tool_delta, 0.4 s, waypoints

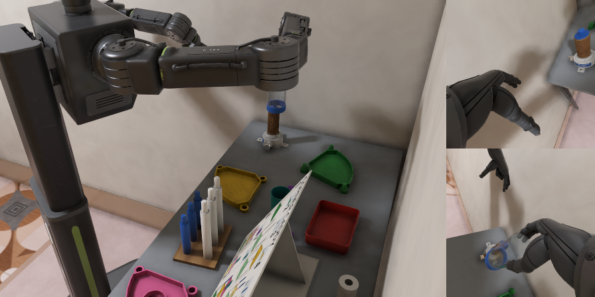R 148 523 1168, 0 100 0, -11 0 99, 50, tips 13 8 104, 20 71 105, 5 70 105, -8 36 47, -18 35 43. L -68 592 1370, 0 100 0, -82 0 -57, 81, tips 13 11 103, 20 -89 104, 5 -89 105, -9 -34 56, -18 -32 50. Base. Camera 810, -2 55 83, 100 3 0

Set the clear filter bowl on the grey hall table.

R505472531500500542485t502528494i499484498m500487497r500500500l500499501 L504498501500500502500t500495501i500508501m500506500r500500500l500500500 B500500500
